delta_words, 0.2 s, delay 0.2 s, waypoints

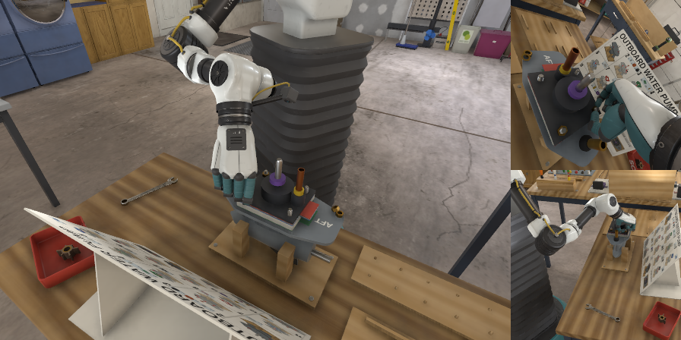R -16 371 401, 0 100 0, 6 0 -100, 2, tips 18 34 105, 19 59 107, 6 43 73, -10 40 65, -21 39 59. Base. Camera 562, 1 61 79, 100 -1 0

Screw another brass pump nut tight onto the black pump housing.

R away 3 cw 41 close 2t501508497i501494496m500500497r500500498l500500497 B500500500
